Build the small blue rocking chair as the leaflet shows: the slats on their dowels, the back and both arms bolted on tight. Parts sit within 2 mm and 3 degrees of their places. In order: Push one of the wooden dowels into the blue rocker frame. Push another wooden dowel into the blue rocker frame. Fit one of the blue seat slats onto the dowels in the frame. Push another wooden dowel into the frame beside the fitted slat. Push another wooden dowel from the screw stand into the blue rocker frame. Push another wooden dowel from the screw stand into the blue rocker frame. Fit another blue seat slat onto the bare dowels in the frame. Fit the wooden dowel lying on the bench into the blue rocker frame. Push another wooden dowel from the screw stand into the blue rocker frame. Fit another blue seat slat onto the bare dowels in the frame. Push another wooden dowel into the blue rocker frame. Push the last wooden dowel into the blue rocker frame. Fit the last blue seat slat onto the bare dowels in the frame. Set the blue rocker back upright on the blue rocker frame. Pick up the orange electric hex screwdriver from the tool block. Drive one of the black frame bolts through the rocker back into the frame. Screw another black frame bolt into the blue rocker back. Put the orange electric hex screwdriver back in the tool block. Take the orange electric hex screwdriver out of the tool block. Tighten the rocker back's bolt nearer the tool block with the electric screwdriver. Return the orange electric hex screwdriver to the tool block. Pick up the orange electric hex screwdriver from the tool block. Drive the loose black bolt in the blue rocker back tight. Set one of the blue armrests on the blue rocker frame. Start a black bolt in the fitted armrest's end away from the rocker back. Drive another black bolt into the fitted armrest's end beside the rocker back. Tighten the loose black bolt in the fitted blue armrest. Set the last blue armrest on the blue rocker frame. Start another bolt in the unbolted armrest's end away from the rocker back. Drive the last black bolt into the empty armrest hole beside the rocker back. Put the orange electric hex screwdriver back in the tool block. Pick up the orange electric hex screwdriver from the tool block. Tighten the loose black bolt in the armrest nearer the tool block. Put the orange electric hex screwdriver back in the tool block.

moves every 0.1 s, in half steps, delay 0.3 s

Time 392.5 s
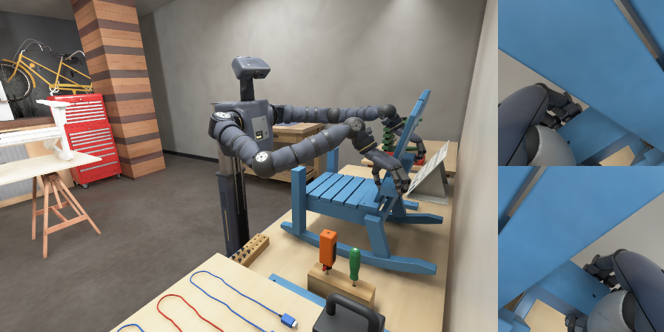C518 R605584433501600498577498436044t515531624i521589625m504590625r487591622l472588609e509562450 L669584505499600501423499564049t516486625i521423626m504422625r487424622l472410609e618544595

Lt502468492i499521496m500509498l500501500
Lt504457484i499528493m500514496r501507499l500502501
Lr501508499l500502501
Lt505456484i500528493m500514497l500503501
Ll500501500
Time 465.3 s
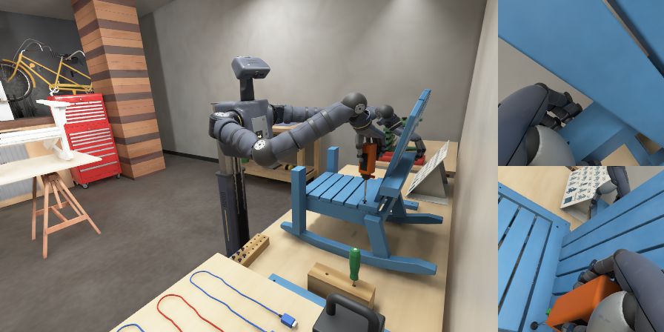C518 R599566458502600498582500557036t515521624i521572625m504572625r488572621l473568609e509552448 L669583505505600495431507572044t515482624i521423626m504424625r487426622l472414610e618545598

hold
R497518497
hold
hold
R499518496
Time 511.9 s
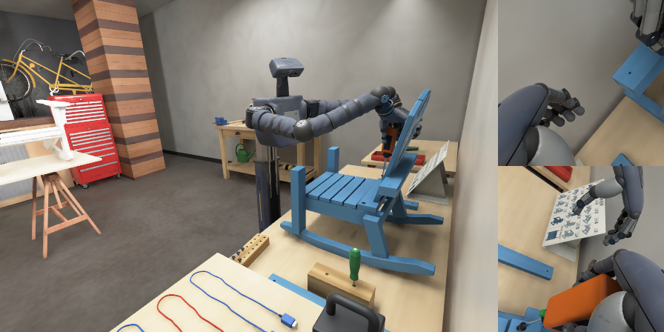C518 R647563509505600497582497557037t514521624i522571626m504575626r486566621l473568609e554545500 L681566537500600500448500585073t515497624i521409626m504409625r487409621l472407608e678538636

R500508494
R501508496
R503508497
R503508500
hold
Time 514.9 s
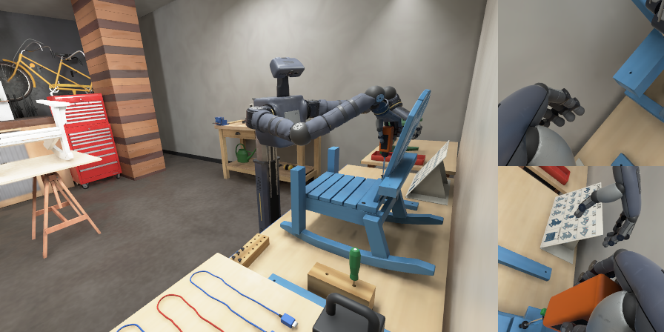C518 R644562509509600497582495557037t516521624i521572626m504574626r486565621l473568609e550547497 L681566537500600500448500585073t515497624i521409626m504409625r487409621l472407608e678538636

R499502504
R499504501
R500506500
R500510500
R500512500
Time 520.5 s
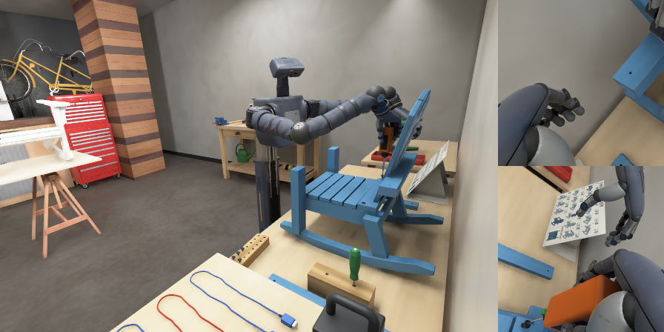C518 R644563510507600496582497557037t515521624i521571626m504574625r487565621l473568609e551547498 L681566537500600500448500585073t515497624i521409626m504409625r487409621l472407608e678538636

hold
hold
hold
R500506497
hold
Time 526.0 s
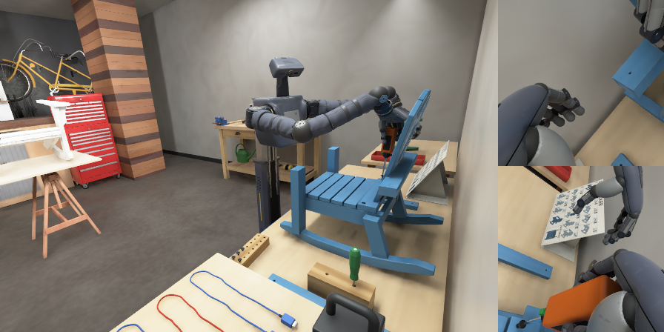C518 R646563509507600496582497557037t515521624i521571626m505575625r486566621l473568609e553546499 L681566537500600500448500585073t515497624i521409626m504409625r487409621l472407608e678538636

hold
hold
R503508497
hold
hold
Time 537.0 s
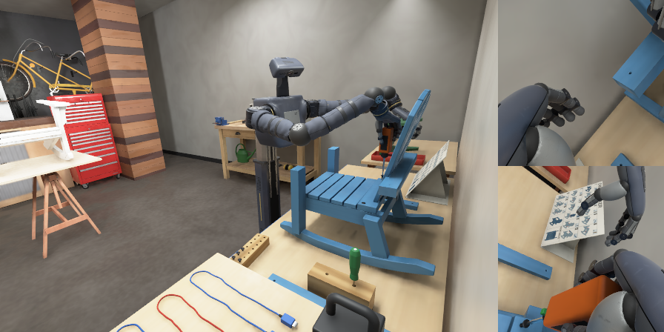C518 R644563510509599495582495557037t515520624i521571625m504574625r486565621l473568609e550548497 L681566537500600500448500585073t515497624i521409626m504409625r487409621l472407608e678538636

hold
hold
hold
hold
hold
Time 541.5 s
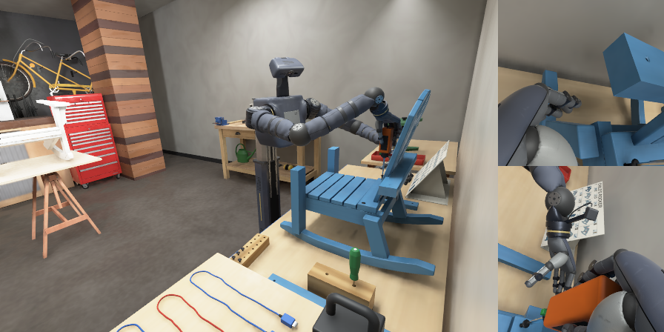C518 R644563510509599495582495557037t514520624i521571626m505574625r486565621l473568609e550548497 L663606517429540442430464562096t515512623i521396625m504394625r487393622l472396602e670571640

hold
hold
Lm500486497r499486494l497493495
Rt503531491r501498500 Lr497482492l495495497
Lm500487497r497482491l495495497
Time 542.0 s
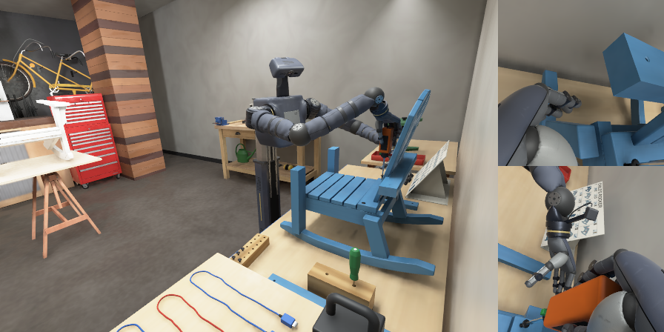C518 R644563510509599495582495557037t514520624i521571626m505574625r486565621l473568609e550548497 L663606517429540442430464562096t515512623i521396625m504394625r487393622l472396602e670571640

Lm500493498r497483489l496495496
Lr498485489l498495496
Lr499489491l498495496
Rt503531491r500500499 Lr500494495l498495496
Ll498495495
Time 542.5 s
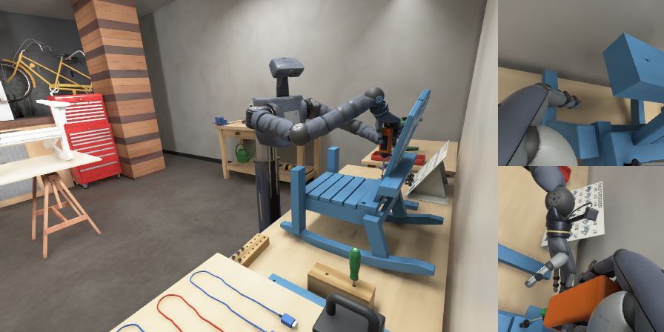C518 R644563510509599495582495557037t515520624i521571626m505574625r486565621l473568609e550548497 L663606517429540442430464562096t515513623i521396625m504378622r484369610l467390599e670571640

Ll499495495
Ll499495495
hold
Ll498495495
Ll498496496
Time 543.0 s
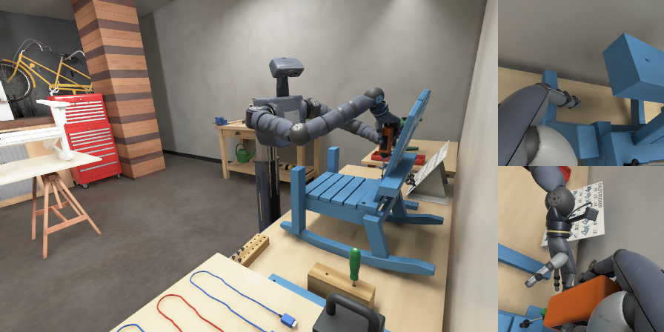C518 R644563510509599495582495557037t515520624i521571626m505574625r486565620l473568609e550548497 L663606517429540442430464562096t515512623i521396625m504377622r484360603l465385594e670571640

Ll499497497
hold
hold
hold
Ll500501500
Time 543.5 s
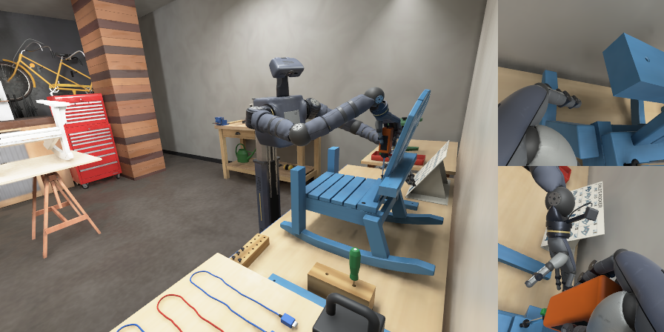C518 R644563510509599495582495557037t515520624i521571626m505574625r486565620l473568609e550548497 L663606517429540442430464562096t515512623i521396625m504377622r484360603l463379588e670571640

hold
hold
hold
hold
hold
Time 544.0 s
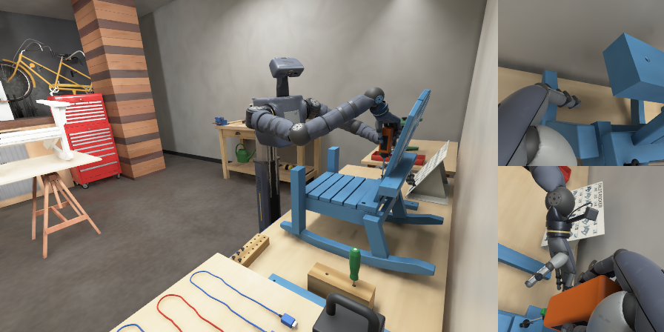C518 R644563510509599495582495557037t515520624i521571626m505574625r486565620l473568609e550548497 L663606517429540442430464562096t515512623i521396625m504377622r484360603l463380588e670571640

hold
hold
hold
hold
hold
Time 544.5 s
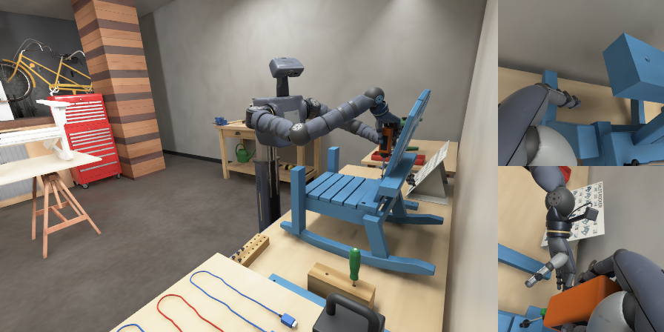C518 R644563510509599495582495557037t515520624i521571626m505574625r486565620l473568609e550548497 L663606517429540442430464562096t515512623i521396625m504377622r484360603l463379588e670571640

hold
hold
hold
hold
hold
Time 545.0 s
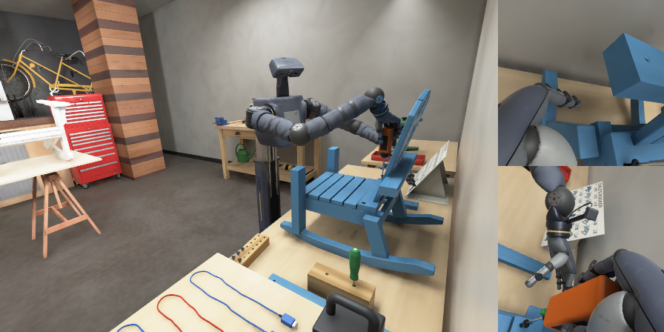C518 R644563510509599495582495557037t515520624i521571626m505574625r486565620l473568609e550548497 L663606517429540442430464562096t515512623i521396625m504377622r484360603l463379588e670571640

L489508489
L476516476
L467520468
L469518469e494510472
L473516473e496506476
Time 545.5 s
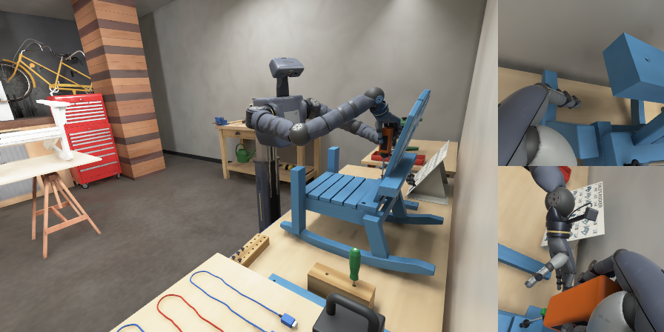C518 R644563510509599495582495557037t515520624i521571626m505574625r486565620l473568609e550548497 L662607516429540442430464562096t515512623i521396625m504377622r484360603l463379588e669572638

L477516477
L482512482
L484510487
L486508489
L487508490
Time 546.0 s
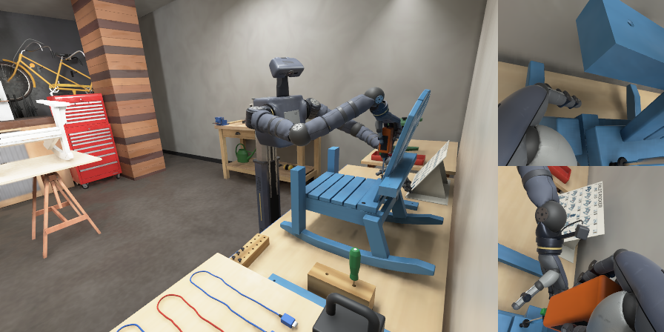C518 R644563510509599495582495557037t515520624i521571626m505574625r486565620l473568609e550548497 L654612509429540442430464562096t515512623i521396625m504377622r484360603l463379588e668575632

L493506493
hold
hold
hold
hold
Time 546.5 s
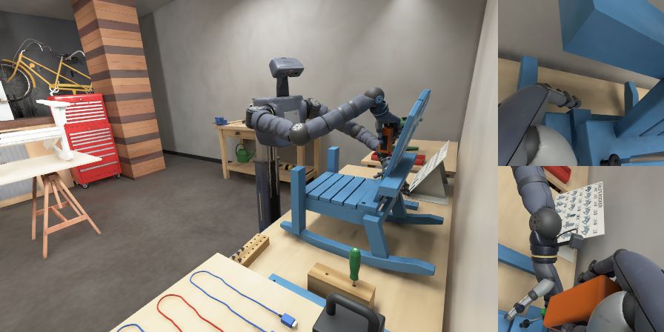C518 R644563510509599495582495557037t515520624i521571626m505574625r486565620l473568609e550548497 L651613507429540442430464562096t515512623i521396625m504377622r484360603l463379588e667576630

hold
hold
hold
hold
Lt501493501m500513503
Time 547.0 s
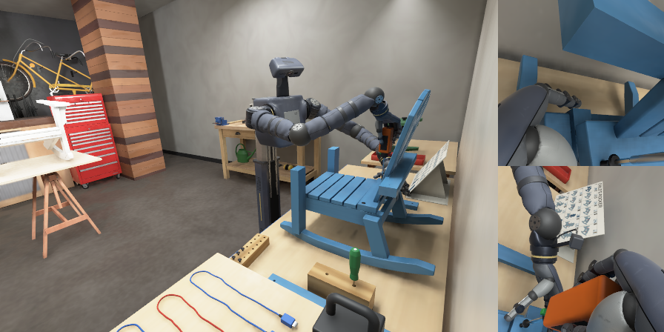C518 R644563510509599495582495557037t515520624i521571626m505574625r486565620l473568609e550548497 L651613507429540442430464562096t515512623i521396625m504377622r484360603l463379588e667576630

Lm500515504
Lt501494501m500514503
Lt499497501m500510501
Lt494503499m500506500
Lt492504498m500503500
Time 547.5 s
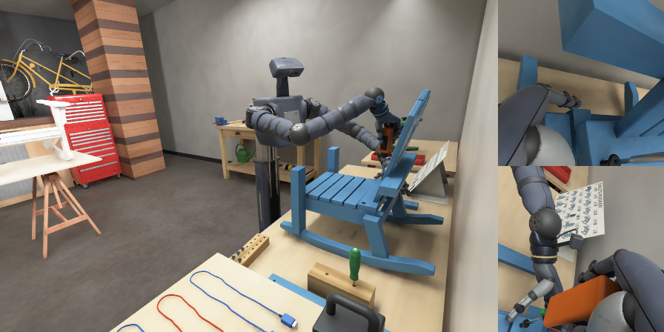C518 R644563510509599495582495557037t515520624i521571626m505574625r486565620l473568609e550548497 L651613507429540442430464562096t516507624i521396625m504389625r484360603l463379588e667576630

Lt489503497m500503500
Lt490501498
Lt492499498m500504500
Lt493498499m500504501
hold
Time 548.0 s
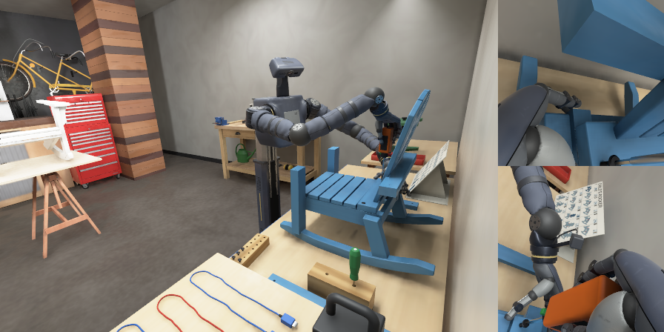C518 R644563510509599495582495557037t515520624i521571626m505574625r486565620l473568609e550548497 L651613507429540442430464562096t509511622i521396625m504396625r484360603l463379588e667576630

hold
Lm500502501
Lm500501501
Lm500500501
Lm500499500
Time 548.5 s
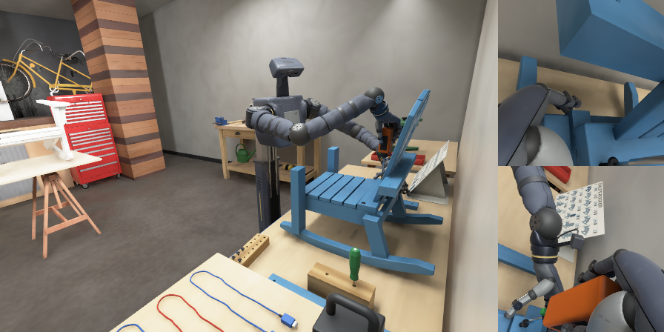C518 R644563510509600495582495557037t515520624i521571626m505574625r486565620l473568609e550548497 L651613507429540442430464561096t506511621i521396625m504397626r484360603l463379588e667576630

Lm500499499
Lm500499498
Lm500500499
hold
hold
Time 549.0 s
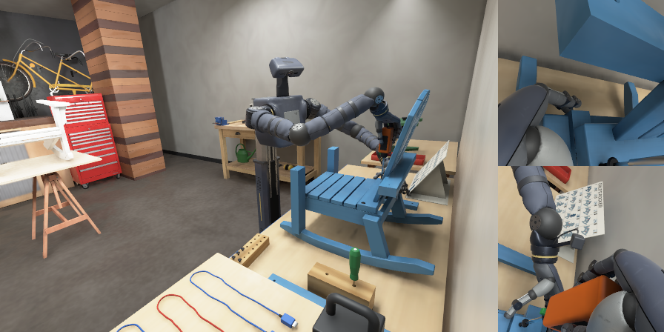C518 R644563510509600495582495557037t515520624i521571626m505574625r486565620l473568609e550548497 L651613507429540442430464561096t506511621i521396625m504396626r484360603l463379588e667576630

L501504499
Rt502532490i499483495r501500501
hold
hold
Rr500498500
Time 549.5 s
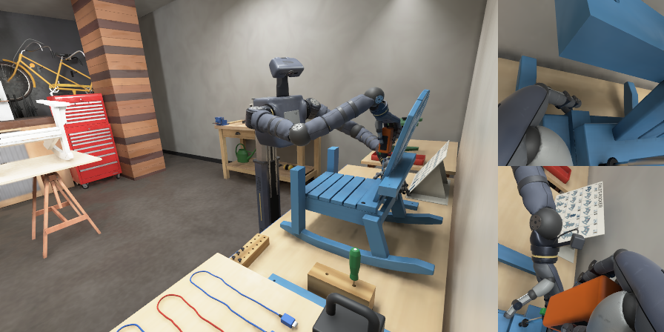C518 R644563510509600495582495557037t515520624i521571626m505574625r486565620l473568609e550548497 L651613507429540442430464561096t506511621i521396625m504396625r484360603l463379588e667576629

Rt502533489r500499500
hold
Rt502534489i500482495r501501500
hold
hold
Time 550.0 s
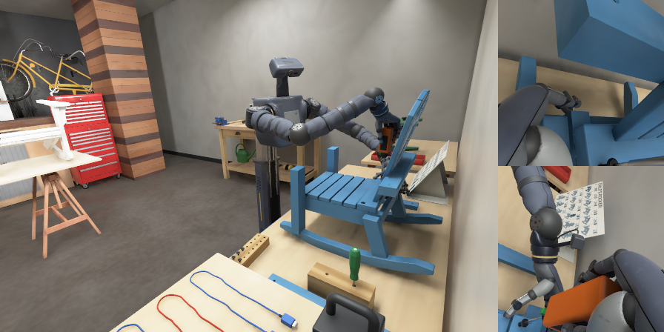C518 R644563510509599495582495557037t515520624i521571625m505574625r486565622l473568609e550548497 L651613507429540442430464562096t505512621i521396625m504396625r484360603l463379588e667576629

Rt503533489m499485495r500498499
hold
hold
hold
hold
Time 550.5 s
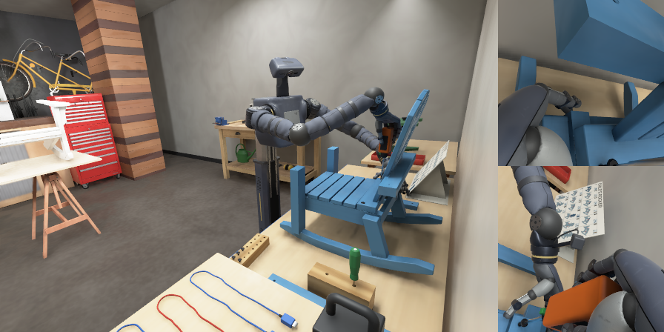C518 R644563510509599495582495557037t515521624i522571625m504574625r486565621l473568609e550548497 L651613507429540442430464562096t505512620i521396625m504396625r484360603l463379588e667576629

Lt503494503i500504501m500505501r503525516l505508509
Lt510492504i500505501m500506501r504538519l509519516
Li500504500
Lt507495503i500499499m500499500l504510507
Lr500503501
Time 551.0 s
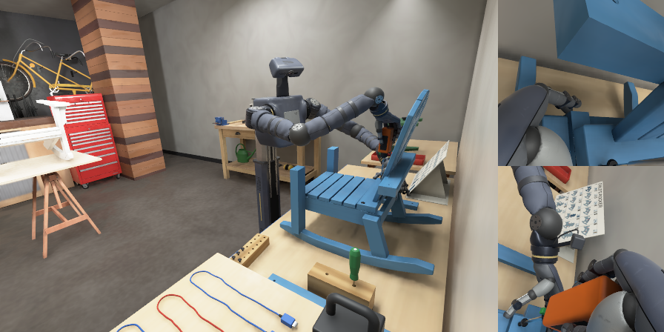C518 R644563510509600495582495557037t515521624i522571625m503574625r486565621l473568609e550548497 L651613507429540442430464562096t507511621i521399626m504398625r485372612l466383592e667576629

Lt501494502i500496498
Lt500490503i500494499m500501500r500503501
Rt502532490i499483495r501498500 Lt500475504i500502500m500506500r500505501l501505504
R500508497 L494502497t501457503i500512502m500511500r500507502l501506504
Lt502444499i499522503m500514500r500508502
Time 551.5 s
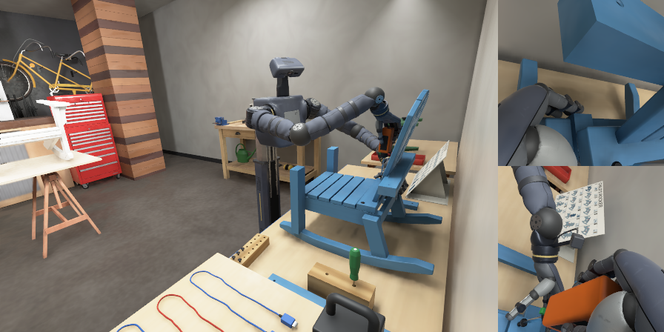C518 R644563510509600495582496557037t515521624i522571625m503574625r486565621l473568609e550548497 L652613507429541442430465562096t515512623i521405627m504398626r487394621l471391599e667576630

Rt502533490r501500500 Lt502449499i499516502m500512500r500509502l500507505
Lt501452498r500508502
Li499514501
hold
Li499513501
